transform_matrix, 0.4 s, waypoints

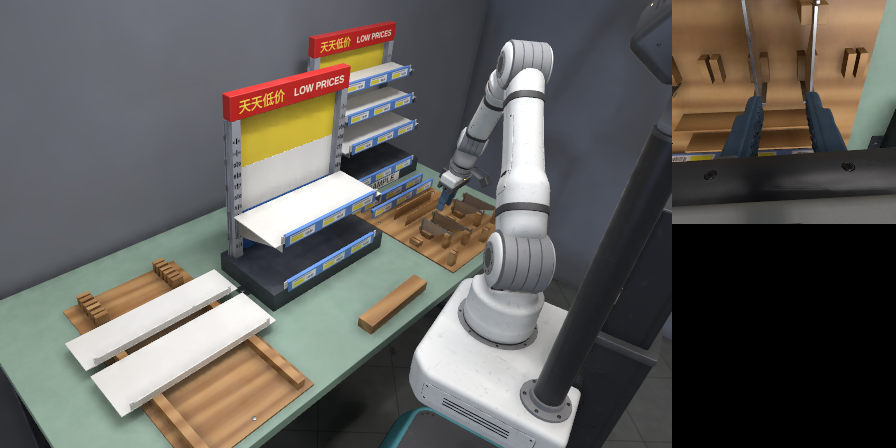R 355 -457 118, 17 -2 -98, 16 99 1, 35. Base. Camera -20 883 937, 40 -72 -57, -84 -53 8
matrix: -0.972 0.158 0.172 0.355 0.157 0.987 -0.021 -0.457 -0.173 0.006 -0.985 0.118; gripper: 0.035
base: 0.000 0.000 0.000

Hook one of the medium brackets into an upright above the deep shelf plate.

matrix: -0.963 0.211 0.166 0.338 0.207 0.977 -0.041 -0.483 -0.171 -0.005 -0.985 0.097
